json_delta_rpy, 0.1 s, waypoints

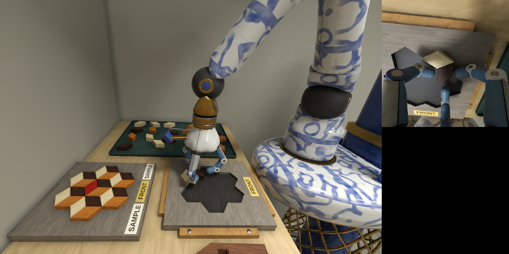R 410 77 20, 1 2 -100, -41 -91 -3, 42, tips 0 -30 133, 25 15 133, -24 14 132. Base. Camera 462 467 338, -5 -91 -41, -100 3 5

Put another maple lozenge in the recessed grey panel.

{"arm": {"position": {"x": -0.3, "y": -10.0, "z": 30.0}, "rotation": {"roll": 0.0, "pitch": 0.1, "yaw": 0.1}, "grip": 0.29, "thumb": {"thumb_x": 0.0, "thumb_y": 0.5, "thumb_z": 0.0}, "index": {"index_x": 0.2, "index_y": 0.0, "index_z": -0.1}, "middle": {"middle_x": -0.5, "middle_y": 0.5, "middle_z": 0.2}}, "base": {"forward": 0.4, "left": 0.7, "turn_left": 0.0}}
